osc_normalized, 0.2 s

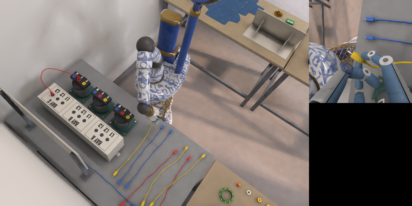R 360 168 124, -35 25 -90, 73 -53 -43, 20, tips 0 28 100, 13 2 145, -11 1 142. Base. Camera 1003 319 1488, -47 -13 -87, -42 91 8

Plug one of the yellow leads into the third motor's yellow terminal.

[-0.029, 0.046, 0.110, 0.029, 0.046, 0.207, 0.94, 0.000, 0.000, 0.000, 0.000, 0.000, 0.000, 0.000, 0.000, 0.000, 0.000, 0.000, 0.000]
